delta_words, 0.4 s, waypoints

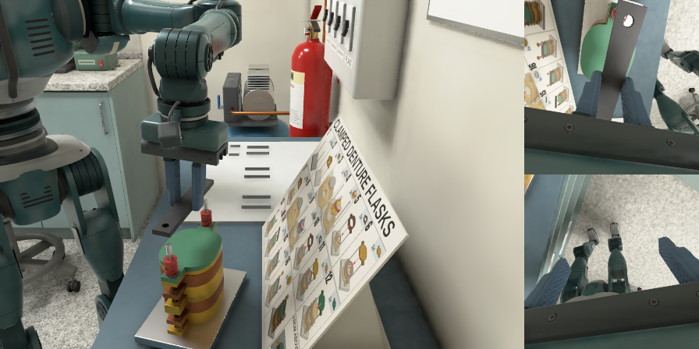R -447 122 487, 0 100 0, -76 0 -65, 110. L -113 299 541, -6 100 1, -96 -6 26, 25. Base. Camera 1347, 0 43 90, 100 0 0

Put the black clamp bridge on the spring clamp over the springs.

R away 1 L right 2 down 8 near 2 tipaway 0 close 25 B500500500
